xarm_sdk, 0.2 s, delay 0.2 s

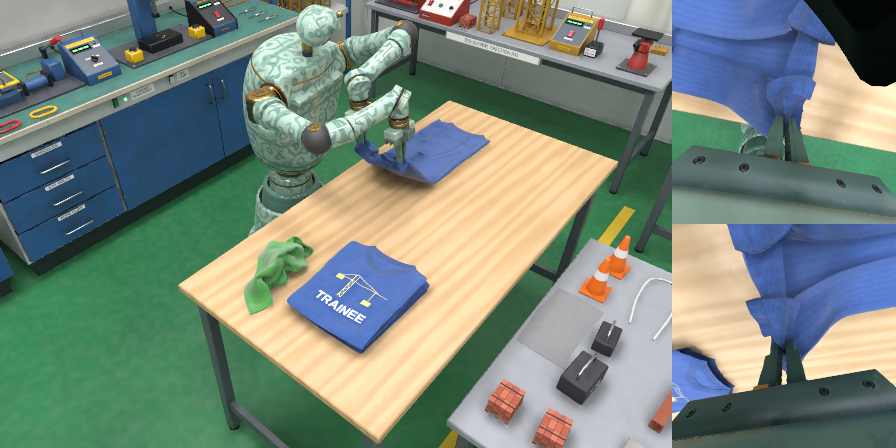R 560 -86 973, 14 -2 -99, 10 99 0, 8. L 391 -58 972, 13 -2 -99, -12 -99 0, 5. Base. Camera 1286 -1511 2033, -44 63 -65, 82 57 -1
right.set_servo_cartesian([560.1, -86.1, 972.7, -179.9, 8.1, 174.2])
right.set_gripper_position(59)
left.set_servo_cartesian([390.6, -58.4, 972.1, 179.8, -7.8, -6.7])
left.set_gripper_position(39)
base.move(0.0, 0.0, 0.0)

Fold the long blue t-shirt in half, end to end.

right.set_servo_cartesian([560.3, -83.8, 976.4, -180.0, 8.3, 173.3])
right.set_gripper_position(52)
left.set_servo_cartesian([391.0, -56.5, 975.6, 179.8, -7.8, -6.2])
left.set_gripper_position(53)
base.move(0.0, -0.1, 0.0)
